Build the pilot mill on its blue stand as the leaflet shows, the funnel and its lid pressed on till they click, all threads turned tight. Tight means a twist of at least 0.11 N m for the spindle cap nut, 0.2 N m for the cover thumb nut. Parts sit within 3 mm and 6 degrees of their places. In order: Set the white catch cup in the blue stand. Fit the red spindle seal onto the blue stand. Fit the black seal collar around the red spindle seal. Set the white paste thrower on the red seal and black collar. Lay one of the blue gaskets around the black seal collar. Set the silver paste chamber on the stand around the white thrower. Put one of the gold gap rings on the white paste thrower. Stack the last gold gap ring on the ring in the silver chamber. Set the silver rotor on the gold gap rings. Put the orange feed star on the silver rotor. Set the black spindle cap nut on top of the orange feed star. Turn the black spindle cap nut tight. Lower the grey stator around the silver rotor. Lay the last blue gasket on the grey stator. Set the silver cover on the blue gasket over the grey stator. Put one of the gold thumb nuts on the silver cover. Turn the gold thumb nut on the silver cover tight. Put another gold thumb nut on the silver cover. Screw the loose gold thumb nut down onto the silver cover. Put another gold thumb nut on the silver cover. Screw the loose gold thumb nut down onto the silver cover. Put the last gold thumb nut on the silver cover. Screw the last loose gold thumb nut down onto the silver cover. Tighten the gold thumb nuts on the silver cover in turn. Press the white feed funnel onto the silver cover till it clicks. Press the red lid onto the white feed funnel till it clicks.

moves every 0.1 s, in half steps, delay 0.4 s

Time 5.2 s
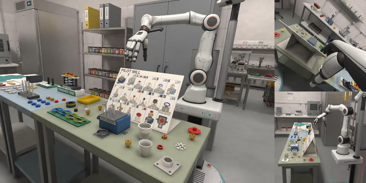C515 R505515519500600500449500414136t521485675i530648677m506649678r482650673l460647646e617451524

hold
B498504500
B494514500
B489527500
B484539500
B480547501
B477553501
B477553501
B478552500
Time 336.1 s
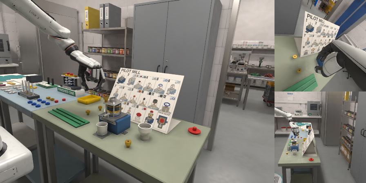C515 R441552453502600498599498512030t521541677i534592678m509593678r486557594l470556585e378451353

R486534516502464502500
R488536514502462502500
R492542510504462500500
R494546506504466500500
R496546504502472502500
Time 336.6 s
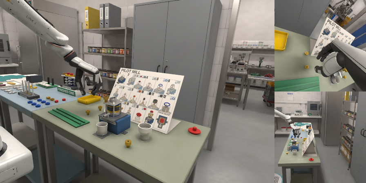C515 R435560459502600499588499547030t521541677i534592678m509593678r486557594l470556585e378451352

R498542502502482502500
R500528500502490500500
R500512498
hold
hold
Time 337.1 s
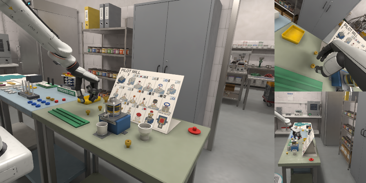C515 R432572463501600500568499574030t521541677i534592678m509593678r486557594l470556585e379451356

hold
hold
hold
hold
hold
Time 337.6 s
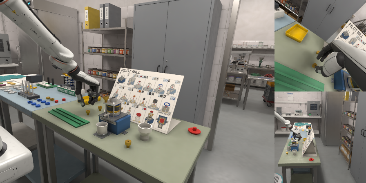C515 R432576463501600501564499577030t521541677i534592678m509593678r486557594l470556585e380451358

hold
R502500498
hold
R502498498
hold
hold
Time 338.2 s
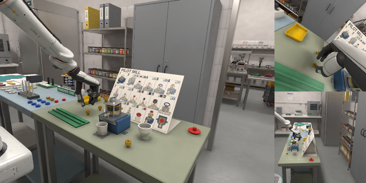C515 R432576463501600501565499576030t521541677i534592678m509593678r486557594l470556585e380451358

hold
hold
hold
hold
R500502498
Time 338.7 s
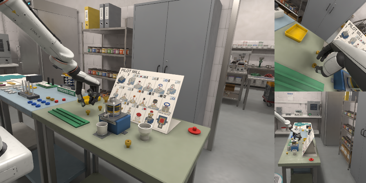C515 R432576463501600501565499576030t521541677i534592678m509593678r486557594l470556585e380451358

R500516498
R500532498
R502544500
R502546500500502500500
R500536498
R498522498500500500500
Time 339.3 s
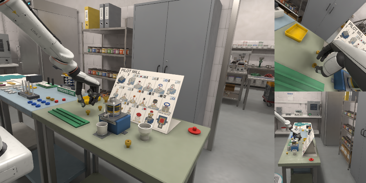C515 R432578463501600501565499576030t521541677i534592678m509593678r486557594l470556585e380451359

R498508498
R500500498
hold
Rt500503500i500497500m500496499
Rt500505500i500495500m500494499
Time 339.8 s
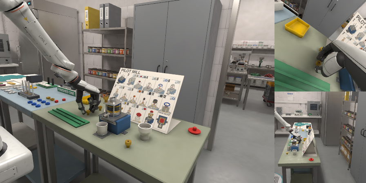C515 R432588463501600500565499576030t521541677i534592678m509593678r486557594l470556585e384452366

Ri500495500
Rt500504500i500495500m500496500
Rt500504500i500495500m500496500
Rt500499500i500495500m500496500
Rt500503499i500499499m500500499
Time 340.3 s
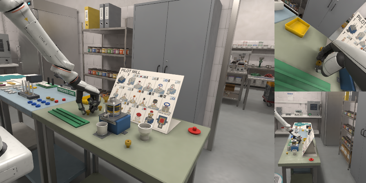C515 R432588463501600500565499576024t521543677i534589678m509589678r486557594l470556585e384452367

Rt501508498i499498499m500499499r500500497l501500498
Rt501514496i499497498m500497498r500500496l501501496
Ri499494498m500495498r500500496
Ri499493498m500494498r500500496l501501496
Rr500500496l501501497
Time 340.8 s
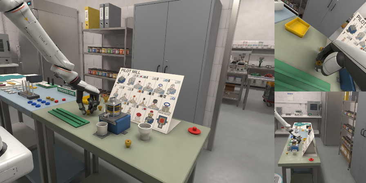C515 R432588463501600500565499576018t521544677i534583678m509585678r486557594l470556585e384452366

Rr499500496l500501497
Rt501511497r499501496l500500497
Rr500501496l500501497
hold
R502488498r500501497l500501497
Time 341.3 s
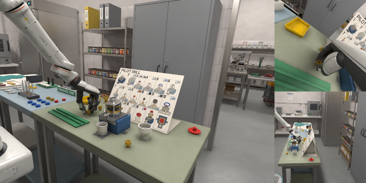C515 R432588463501600500565499576015t522548676i534584678m509585677r486557588l470557579e384452367

R502478498500498500500
R502470498500494500500r499502498l500501498
R502468496500490500500
R502464496500486500500
R504466494500486500500r500502499l500500499
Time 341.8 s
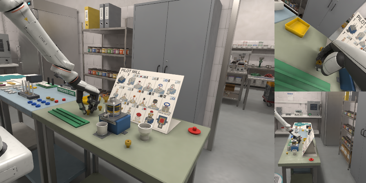C515 R432587463501600500565499576015t522547676i534584678m509585677r486558582l470559575e384452366

R506468494500486500500
R508470492500486500500
R508470492500488500500
R508470494500488502500
R508468494500486502500
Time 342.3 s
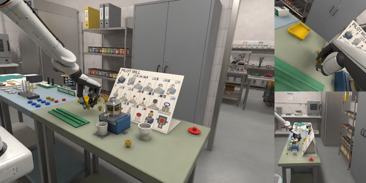C515 R433579462502600500557499582015t522547676i534584678m509585677r486560580l469560573e381451359

R512466490500484500500
R518462484500482500500
R524458482500480500500
R526456480498478500500
R534454473498474500500
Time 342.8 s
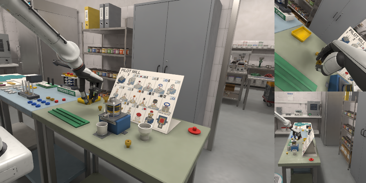C515 R435571461501600501547499588015t522547676i534584678m509585677r486561580l468559572e379451354

R545450467500470500500
R555448461500466500500
R563452455498464502500
R565460453498464502500
R569464451498462500500
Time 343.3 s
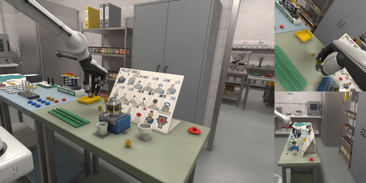C515 R442559456501600501528499596015t522547676i534584678m509585677r486561580l468559572e376451351

R571470449498462500500
R571476447496464502500
R573484445496464502500
R573492447496464502500
R567506451496468502500
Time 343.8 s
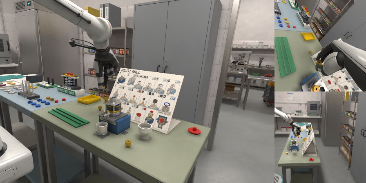C515 R458546445501600503494497600015t522547676i534584678m509585677r486561580l468559572e383451356

R555520459496476502500
R536528471496486500500
R518532482496494500500
R506522492
hold
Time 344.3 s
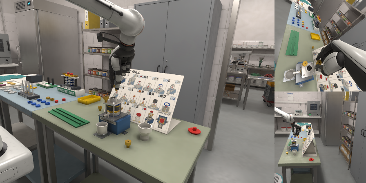C515 R477542432500600503461497592015t522547676i534584678m509585677r486561580l468559572e402455363

R498500498
hold
hold
hold
hold
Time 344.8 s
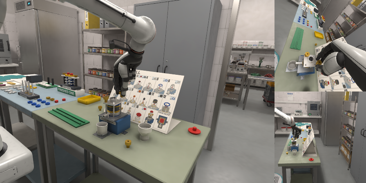C515 R483548428499600502455498589015t522547676i534584678m509585677r486561580l468559572e410458365

hold
hold
R496498500
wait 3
R496504498
R496510498
R498514498
